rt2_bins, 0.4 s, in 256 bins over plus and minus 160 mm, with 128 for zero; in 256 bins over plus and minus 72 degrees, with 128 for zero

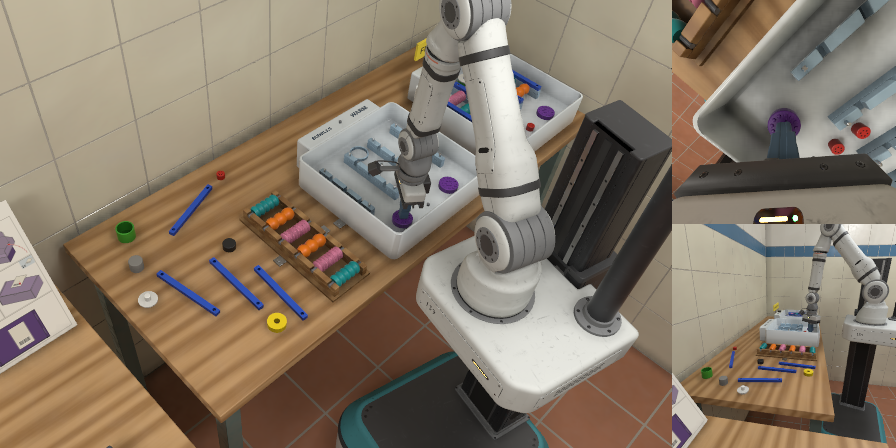R 25 -329 65, 0 0 -100, -40 -92 0, 0. Base. Camera 796 485 1255, -38 -54 -75, -85 51 7

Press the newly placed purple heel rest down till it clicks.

0 128 128 120 128 128 128 255 128 128 128
